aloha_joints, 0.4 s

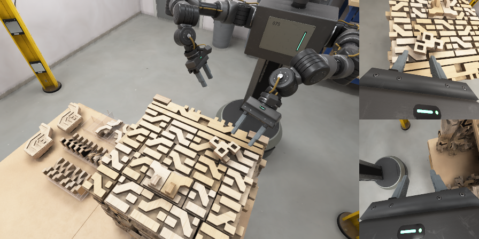R joints 108 47 -93 92 -70 35 -124, 557 -236 474, 0 57 -82, 100 0 1, 55. L joints 97 -1 -73 42 -58 -26 -77, 814 -3 513, 73 -23 -65, -31 -95 0, 55. Torso joints 564. Camera 1257 -6 1047, -58 -30 -76, -48 88 2
[1.698, -0.019, -1.275, 0.742, -1.018, -0.450, -1.340, 0.50, 1.886, 0.814, -1.624, 1.607, -1.228, 0.618, -2.163, 0.50, 0.564]

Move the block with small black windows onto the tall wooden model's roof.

[1.752, 0.052, -1.210, 0.931, -1.187, -0.501, -1.193, 0.50, 1.886, 0.814, -1.624, 1.607, -1.229, 0.618, -2.163, 0.50, 0.564]
